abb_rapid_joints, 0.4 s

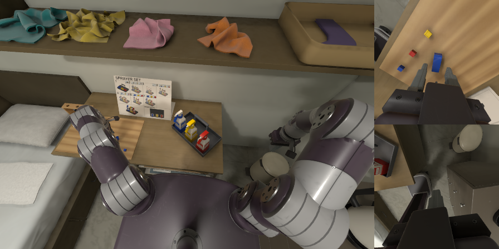R joints 32 -6 57 91 0 38 -33, 334 -361 292, 1 0 -100, 1 -100 0, 0. L joints 47 80 9 50 0 41 76, 417 564 67, -1 -1 -100, 84 54 -1, 46. Torso joints 833. Base. Camera 12 9 916, 55 6 -84, 11 -99 0
T_ROB_R: MoveAbsJ [32.5,-6.5,57.2,91.2,0.3,37.5,-33.2], vmax, fine, tool0;
T_ROB_R: g_MoveTo 0.0;
T_ROB_L: MoveAbsJ [46.5,79.7,9.0,50.5,0.2,41.3,75.8], vmax, fine, tool0;
T_ROB_L: g_MoveTo 45.9;
Set_torso [833.2];
Set_base [0.0,0.0,0.0];

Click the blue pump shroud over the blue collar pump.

T_ROB_R: g_MoveTo 0.2;
T_ROB_L: MoveAbsJ [46.6,86.9,7.5,44.6,-0.4,41.2,76.5], vmax, fine, tool0;
Set_base [0.0,-0.1,0.0];
